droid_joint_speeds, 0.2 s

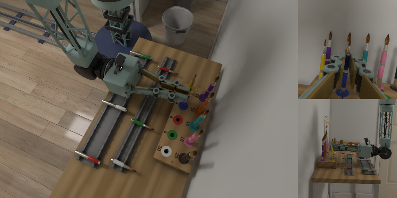R joints -24 70 112 115 96 -2, 632 600 930, 2 100 9, 100 -2 0, 10. Torso joints 164. Camera 882 596 1427, -36 -15 -92, -37 93 -1

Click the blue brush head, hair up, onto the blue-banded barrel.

[0.00, 0.03, -0.02, 0.00, 0.00, -0.01, 0.88, 0.000]
